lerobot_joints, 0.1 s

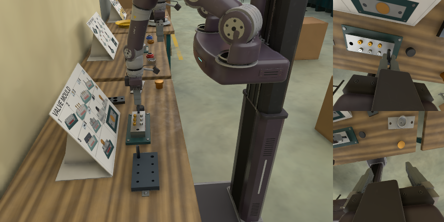R joints 29 -3 26 129 0 28 -29, 276 -309 317, 0 0 -100, 0 -100 0, 94. L joints -37 56 17 88 -1 19 37, 392 -59 106, 0 1 -100, -1 -100 -1, 11. Torso joints 851. Base. Camera 337 967 658, -6 -86 -51, -100 8 -2
{"right_j1.pos": 28.8, "right_j2.pos": -2.5, "right_j3.pos": 26.1, "right_j4.pos": 128.7, "right_j5.pos": -0.1, "right_j6.pos": 27.8, "right_j7.pos": -28.8, "right_grip.pos": 100, "left_j1.pos": -36.8, "left_j2.pos": 56.4, "left_j3.pos": 16.6, "left_j4.pos": 88.3, "left_j5.pos": -0.6, "left_j6.pos": 19.0, "left_j7.pos": 37.0, "left_grip.pos": 11, "t1.pos": 850.7, "forward.pos": 0.0, "left.pos": 0.0, "turn_left.pos": 0.0}

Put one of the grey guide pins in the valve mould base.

{"right_j1.pos": 28.9, "right_j2.pos": -2.5, "right_j3.pos": 26.1, "right_j4.pos": 128.6, "right_j5.pos": 0.0, "right_j6.pos": 27.9, "right_j7.pos": -28.9, "right_grip.pos": 100, "left_j1.pos": -36.9, "left_j2.pos": 56.6, "left_j3.pos": 16.6, "left_j4.pos": 88.0, "left_j5.pos": -0.3, "left_j6.pos": 18.6, "left_j7.pos": 36.8, "left_grip.pos": 0, "t1.pos": 850.7, "forward.pos": -0.1, "left.pos": 0.0, "turn_left.pos": 0.0}
